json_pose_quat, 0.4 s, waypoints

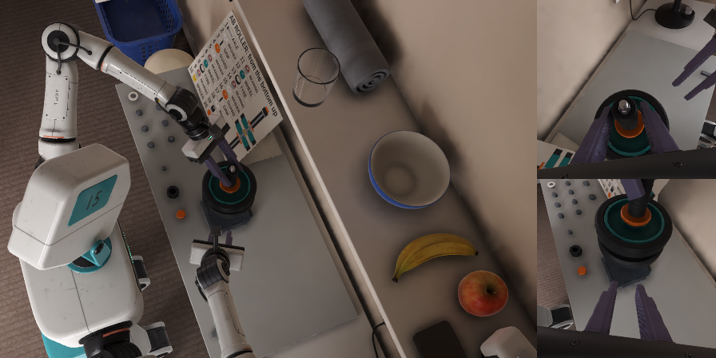R 387 -3 216, 31 53 -79, 87 -50 1, 29. L 461 125 297, 35 -50 -79, -82 -57 0, 45. Base. Camera 186 -373 1586, 26 32 -91, 92 -38 13
{"right": {"position": [0.387, -0.003, 0.216], "rotation": [0.161, -0.819, -0.473, -0.283], "gripper": 0.029}, "left": {"position": [0.461, 0.125, 0.297], "rotation": [0.151, 0.839, -0.436, 0.287], "gripper": 0.045}, "base": [0.000, 0.000, 0.000]}

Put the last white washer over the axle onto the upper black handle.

{"left": {"position": [0.440, 0.158, 0.332], "rotation": [0.150, 0.840, -0.436, 0.286], "gripper": 0.052}}
